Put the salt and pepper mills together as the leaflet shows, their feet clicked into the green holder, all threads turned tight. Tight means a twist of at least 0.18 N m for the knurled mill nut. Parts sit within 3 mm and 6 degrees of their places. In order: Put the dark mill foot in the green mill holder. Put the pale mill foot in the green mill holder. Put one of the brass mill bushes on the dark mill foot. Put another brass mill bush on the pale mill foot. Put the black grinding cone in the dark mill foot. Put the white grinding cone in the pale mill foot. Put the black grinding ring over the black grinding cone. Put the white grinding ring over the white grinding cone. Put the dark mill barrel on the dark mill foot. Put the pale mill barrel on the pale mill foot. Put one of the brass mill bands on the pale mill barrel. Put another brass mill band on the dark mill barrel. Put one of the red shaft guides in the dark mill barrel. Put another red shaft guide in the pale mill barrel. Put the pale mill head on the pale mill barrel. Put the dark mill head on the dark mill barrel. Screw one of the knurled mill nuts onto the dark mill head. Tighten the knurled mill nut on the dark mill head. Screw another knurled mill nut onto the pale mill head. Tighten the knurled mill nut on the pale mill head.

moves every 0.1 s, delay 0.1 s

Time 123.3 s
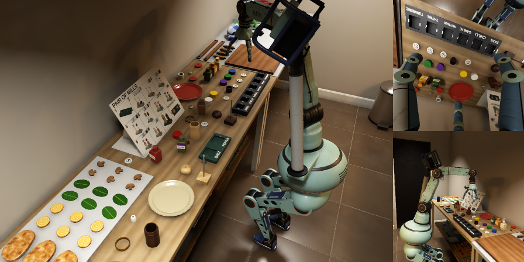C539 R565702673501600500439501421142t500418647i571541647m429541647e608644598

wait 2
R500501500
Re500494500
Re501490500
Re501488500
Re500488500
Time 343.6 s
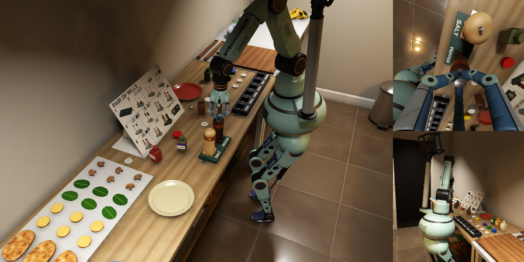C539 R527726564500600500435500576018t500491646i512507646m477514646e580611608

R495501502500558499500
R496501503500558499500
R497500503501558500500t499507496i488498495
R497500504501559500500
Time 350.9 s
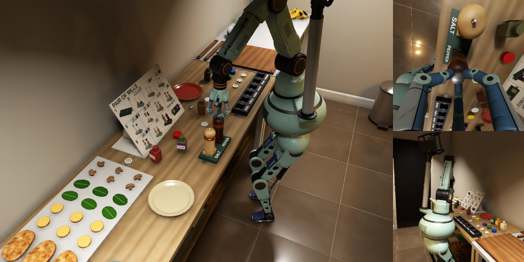C539 R527726566500600500440500580020t500481646i514508646m484509646e580610609

R501499501500556500500
R502500501500556500500
R502500501500555499500
R501499500500554499500
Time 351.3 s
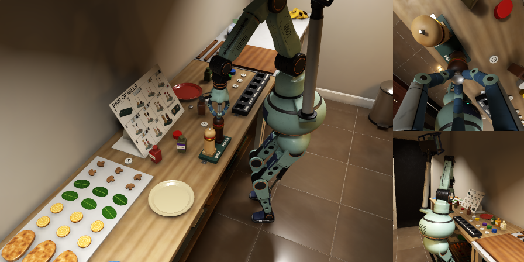C539 R527726566500600500520500598020t500481646i514509646m484509646e580610609

R501499500500551500500
R502500500500532500500
R501499499500511500500
R501499499
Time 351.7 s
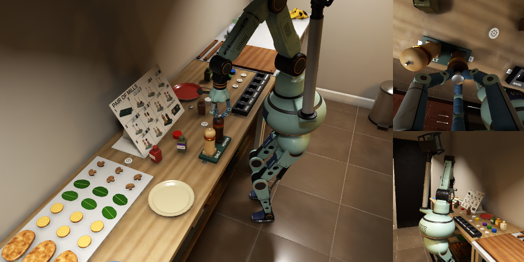C539 R527726566500600500564500577020t500481646i514509646m483509646e580610609

hold
Rt500508496i488496494m512491493
R501500499500499500500t500503499i496499498m504497498
R501499499500494500500t500499500i501501500m499501500
R501499500500474500500t500497500i503502500m497501500
R501500500500455500500t500496500i503502500m496502500
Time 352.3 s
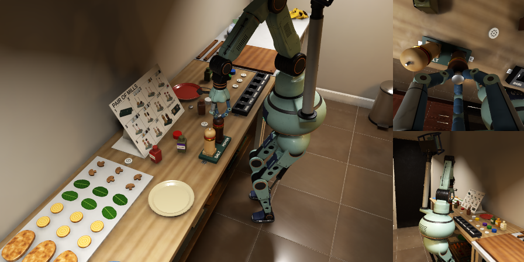C539 R527726566499600500557500582023t500480646i515510646m482510647e580610609

R501500500500446500500
R500500500500445500500t500499500
R500500500500444500500
R500500500500444500500i502501500
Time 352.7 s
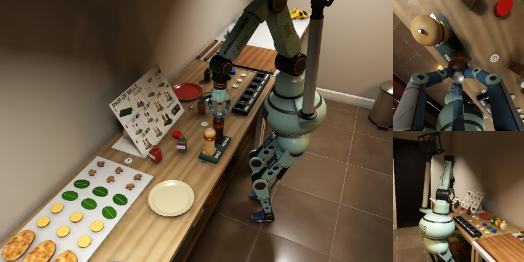C539 R527726566500600500480500598030t500477646i518511646m479511647e580610609

R500500500500445501500t500499500i503501500
R500500500500445501500i503501500m500501500
R500500500500445500500
R500500500500445500500t500499500
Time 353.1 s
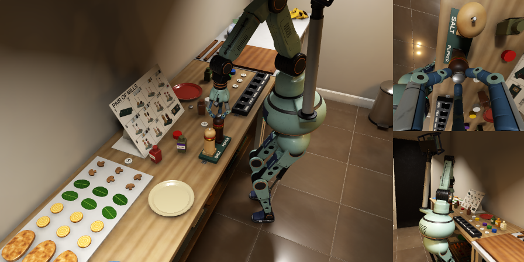C539 R527726566499600500414500551032t500476646i520512646m479512647e581610609

R500500500500445500500
R500500500500444500500t500499501
R499500500500445501500
R500500500500445501500i501500500
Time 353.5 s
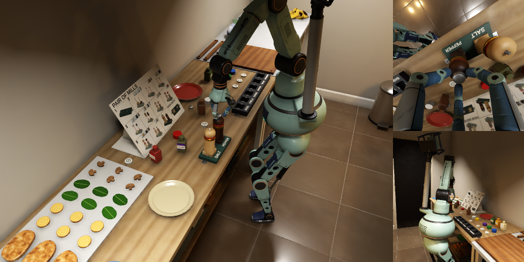C539 R527726566500600500405500470033t500475646i521513646m479512647e581610609

R500500500501445500500
R500500500501445500500
R500500500500445500500
R500500500500446500500
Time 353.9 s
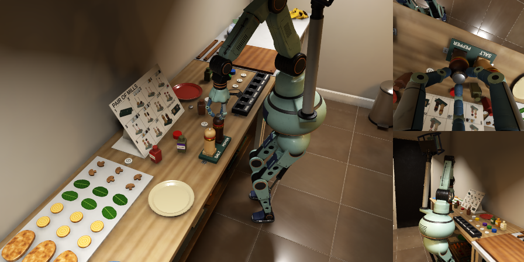C539 R527726566500600500459500409034t500475647i522513646m479512647e580610609

R500500500500445501500
R500500500500445501500
R500500500500444500500
R500500500500445500500
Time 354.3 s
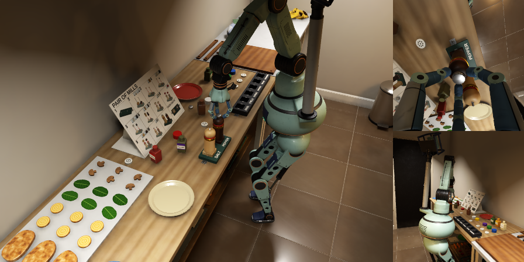C539 R527726566500600500540500409034t500475647i522513646m479512647e580610609

R500500500500445501500
R500500500501445501500
R500500500501445500500
R500500500500445500500
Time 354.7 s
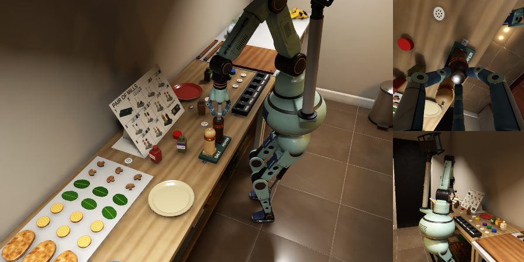C539 R527726566500600500595501469034t500475647i522513646m479512647e580610609

R500500500500445500500
R500500500500448501500
R500500500500468500500
R500500500500489500500
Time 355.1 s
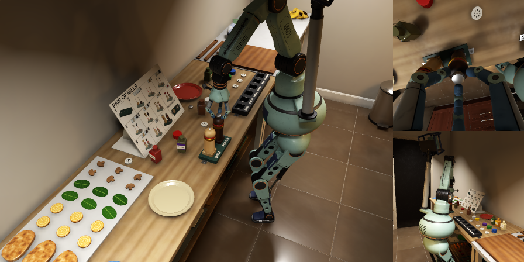C539 R527726566500600500590500544034t500475647i522513646m479512647e580610609

hold
hold
R500500500500501500500t500506500i496498500m505497500
hold
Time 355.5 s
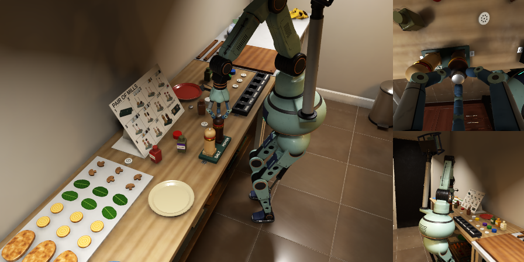C539 R527726566500600500588500547033t500476647i521512646m479512647e580610609

R500500500500502499500t500506500i496498500
Rt500506500i496498500m505497500
R500500500500501500500t500501499i496498500m501500499
R500500500500505500500i496498500
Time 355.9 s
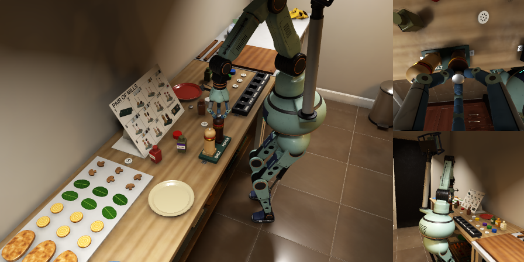C539 R527726566500600500589500545023t500481648i517510647m483511648e580610609

R500500500500524500500t500505498i498498499m504497498
R500500500500544500500t500510497i493496496m510493496
R500500500500553500500t500514495i488494493m515490493
R500500501500556500500t500514494i486493492m516489492
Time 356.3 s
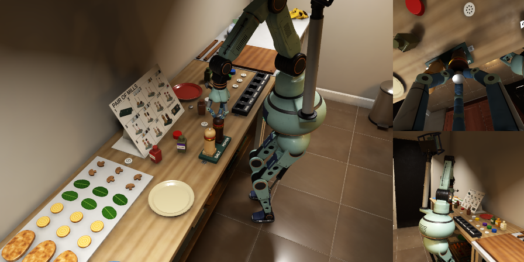C539 R527726566500600500600500491021t500482647i516509646m484510647e580610609

R501500501500556499500t500514494i484492492m516489491
R501500500500555499500t500514493i484492491m517488490
R501500500500555499500
R501500500500556500500m517489491
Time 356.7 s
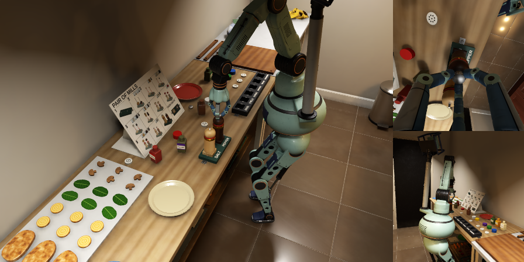C539 R527726566500600500559500419020t500483647i516509646m484509647e580610609

R501499500501554500500
R501499500500555499500
R500500500500555499500
R500500500500555499500
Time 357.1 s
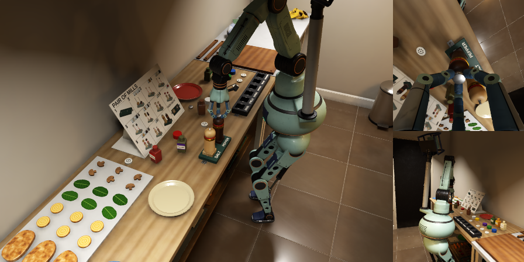C539 R527726566500600500479500402020t500483647i516509646m484509647e580611609

R500499499500554500500
R500499500500555500500
R500500500500556500500
R500500500500555500500
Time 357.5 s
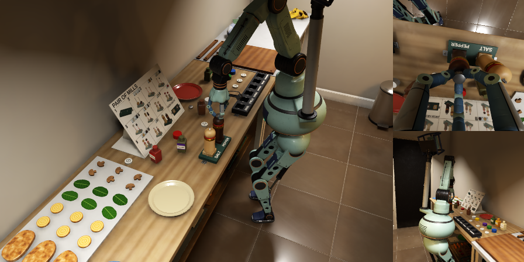C539 R527727566500600500414500449020t500483647i517509646m485509647e580610609

R500499499499555500500
R499500500499555500500i483491491m516490491
R499500500500555499500
R499500500500556499500
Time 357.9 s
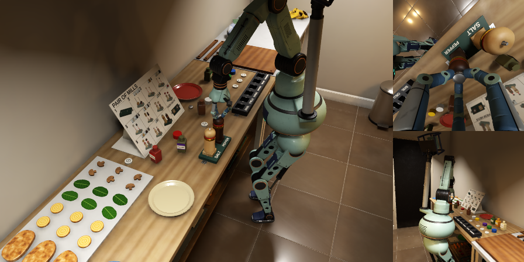C539 R527727566500600500405500530020t500483647i517509646m485509647e580611609

R499500500500555500500
R499500500500554500500
R499500500500554500500i482493490
R499500501500555500500
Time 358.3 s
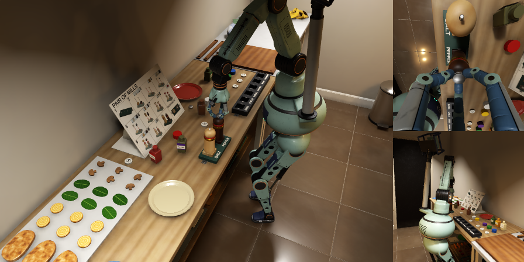C539 R527727566500600500459500591020t500483647i516509646m485509647e580611609

R499500501500555500500
R500500501500555500500
R500500501500556500500
R500500501500552500500
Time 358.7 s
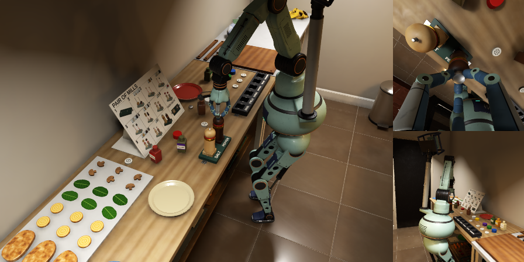C539 R527727566500600500540500592020t500483647i516509646m484509647e580611609

R500500501500532500500
hold
hold
R500500501501500500500
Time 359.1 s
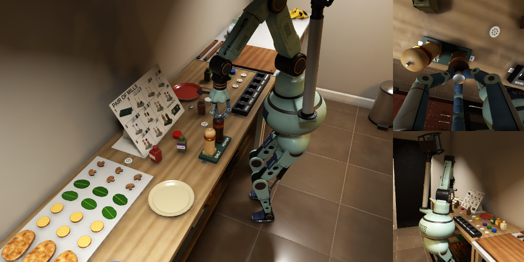C539 R527727566500600499564501577020t500483647i516509646m484509647e580610609

hold
hold
R500500501500498500500t500511496i487493494m513493494
R500500501500493500500t500504499i496498498m505498498
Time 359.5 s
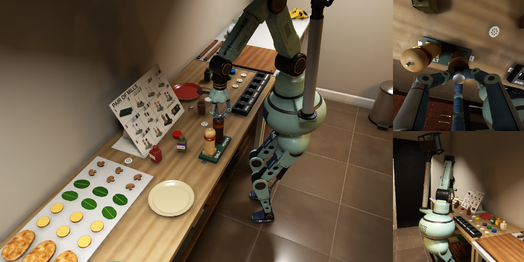C539 R527727566500600500564500577020t500483647i516509646m484509647e580611609

R500500501500475500500t500499500i501501500m499500500
R500500501500456500500t500497500i503502500m498502500
R500500501500447500500t500495500i504502500m497503500
R500500501500445501500t500493499i506503500m496504499
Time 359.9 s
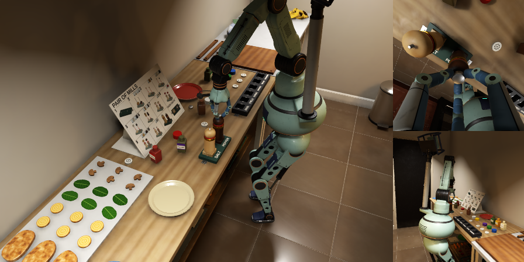C539 R527726566500600500513500599026t500479647i518511646m482510647e580611609

R500500500500444501500i504501500
R500500500500445500500t500498499i502501500
R500500500500445500500m499500500
R500500500500444500500t500501500
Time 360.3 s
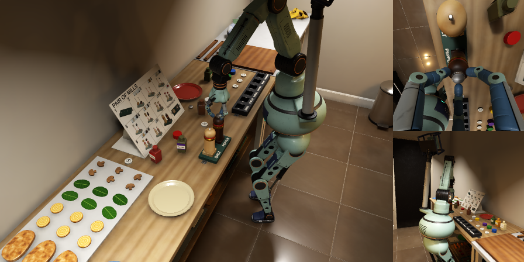C539 R527727566500600500435500576035t500475646i522513646m478513646e580611609

R500500500500444500500
R500500500500445500500
R500500500500445500500
R500500500500446500500
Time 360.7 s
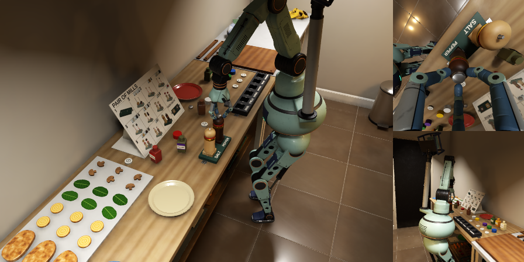C539 R527727566500600500400500502034t500475646i522513646m478512646e580611609

R500500500500445500500
R500500500499444500500
R500500500499445500500
R500500500500445501500
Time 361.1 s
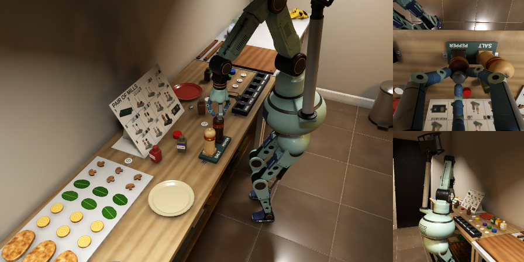C539 R527727566500600500432500427034t500475646i522513646m478512646e580611609

R500500500500445501500
R500500499500445500500
R500500500500446500500
R500500500500445501500
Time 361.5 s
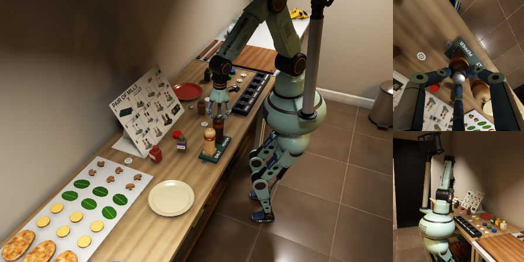C539 R527727566500600500509500400034t500475646i522513646m478512646e580611609

R500500500500445501500
R500500500500445500500
R500500500500444500500
R500500500500445501500
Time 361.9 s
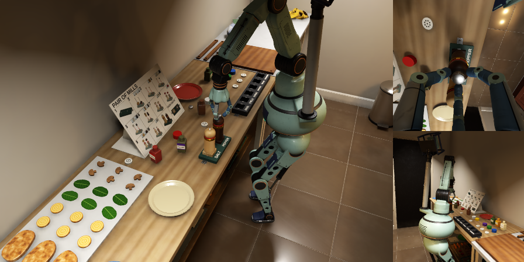C539 R527727566500600500580500439034t500475646i522513646m478512646e580611609

R500500500500444501500
R500500500500444500500
R500500500500445500500
R500500500500449501500
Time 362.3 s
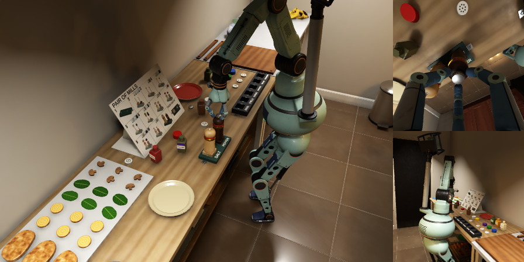C539 R527727566500600500598500520034t500475646i522513646m478512646e580611609

R500500500500469500500
R500500500500490500500
hold
R500500500500500500500
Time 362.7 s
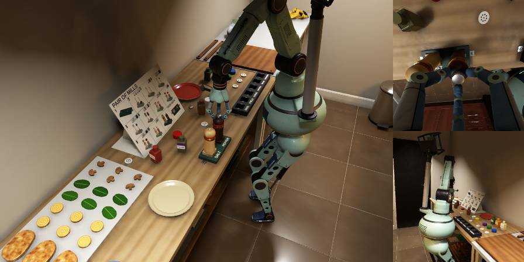C539 R527727566500600500589500546034t500475646i522513646m478512646e580611609

hold
Rt500504500i497498500m504498500
hold
R500499500500501500500t500505500i497498500m504498500
R500499500500502500500t500505500i496498500m504498500
Rt500504500i496498500m504498500
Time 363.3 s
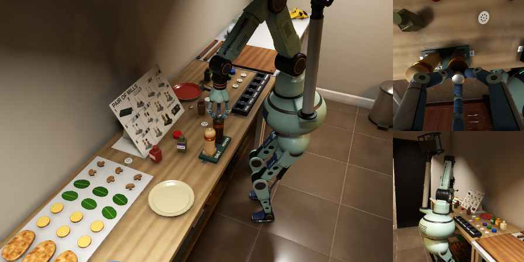C539 R527726566500600500589500545026t500480646i519511646m482511647e580611609

R500500500500501500500t500499500m502499500
R500500500500505500500t500499500i499499500m500500499
R500501500500524500500t500506498i495497498m507496497
R500501500500544500500t500512495i489493494m513492493
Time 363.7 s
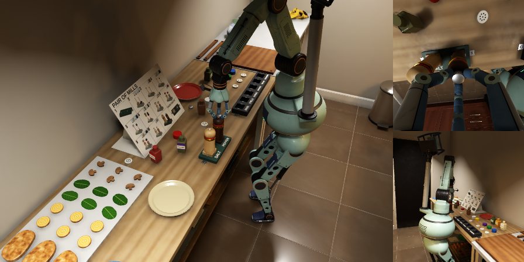C539 R527726566500600500593500537024t500480647i517510647m482511647e580611609

R500500500500554500500t500515494i484491491m517489491
R500500500500554499500
R500500501500555499500t500513494
R500499501500555500500
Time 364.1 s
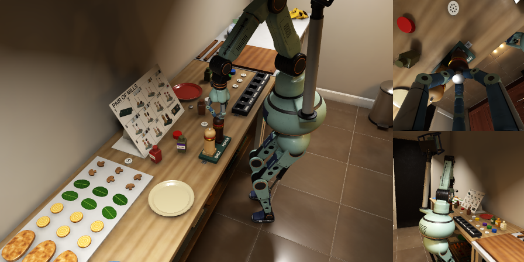C539 R527727566500600500591500459020t500482646i516509646m485511646e580611609

R500499500500555500500m515488491
R500500500500556499500
R500500500500555499500
R500499500500556499500
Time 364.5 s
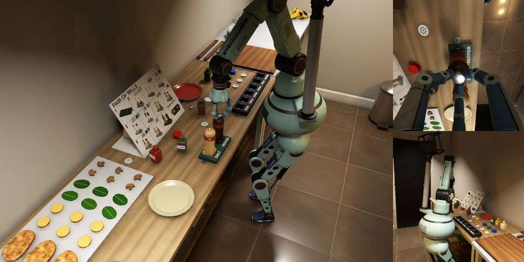C539 R527727566500600500531500405020t500482646i516509646m485511646e580611609

R500499500500554500500
R500500501501555500500
R500500500500556499500
R500500500500556499500
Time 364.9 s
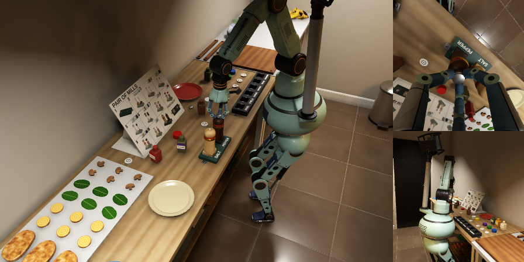C539 R527727566500600500450500413020t500482646i516509646m485511646e580611609

R500499501500555500500
R500500500500555500500i484493491m514488491
R500500500500555500500
R500499500500556499500
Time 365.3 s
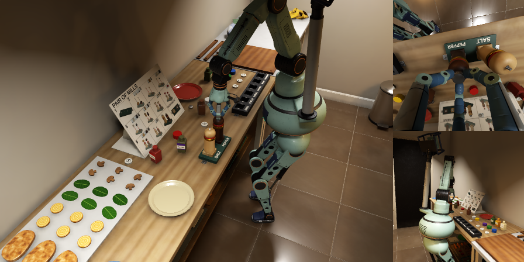C539 R527727566500600500402500480020t500482646i516509646m485511646e580611609

R500500500499554499500
R500500501500554500500
R500499501500555500500
R500499500500555500500
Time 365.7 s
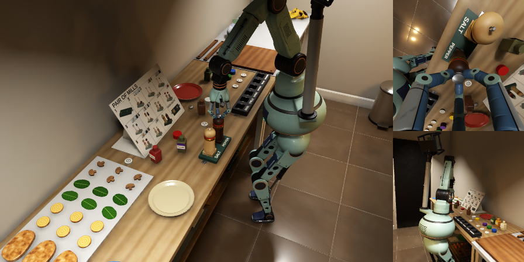C539 R527727566500600500419500559020t500482646i515509646m485510646e580611609

R500500500500555500500
R500500500500555500500i485493493
R500499500500555500500
R500499500500555500500
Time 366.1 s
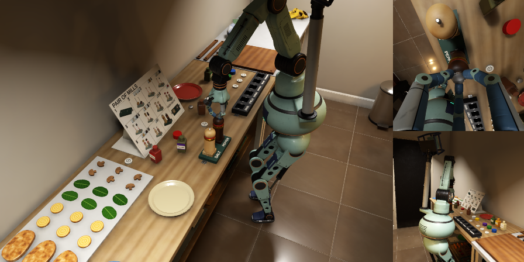C539 R527727566500600500490500600020t500482646i515509646m485510646e580611609

R500500500500555500500
R500500500500551500500
R500500500500531500500
R500500500500511500500
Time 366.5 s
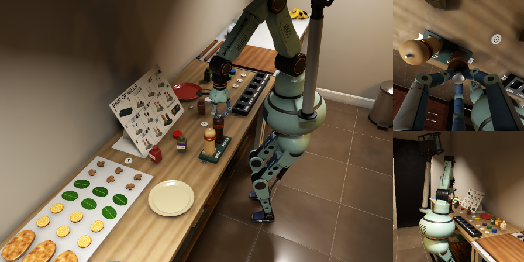C539 R527727566500600500562500579020t500482646i515510646m484510646e580611609

Rt500509496i491495495m510491495
hold
Rt500507497i493496496m507493496
R500500500500499500500t500503499i497498499m503498499
R500500500500494500500t500499500i501500500m500501500
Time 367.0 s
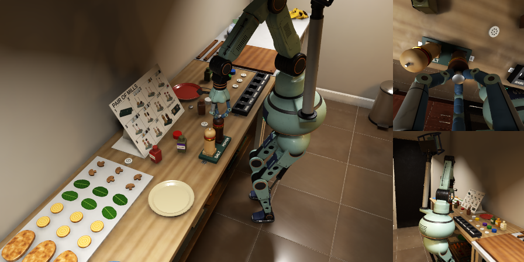C539 R527727566500600500565500576021t500482647i515510646m483510646e580611609

R500500500500475500500t500497500i502502500m498502500
R500500500500456500500t500495500i504502500m496503500
R500500500500447500500
R500500500500444501500i503501500m498501500
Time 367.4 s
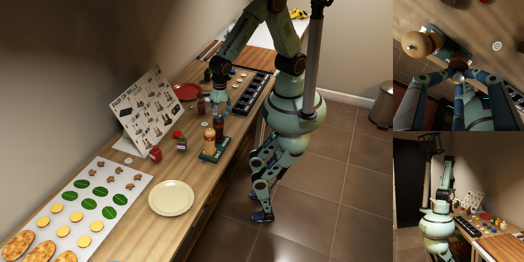C539 R527727566500600500513500599029t500477647i518512646m480513647e580611609

R500500500500445501500i502501500m499500500
R500500500500445500500t500499500i502501500
R500500500500444500500m499500500
R500500500500445500500m499500500
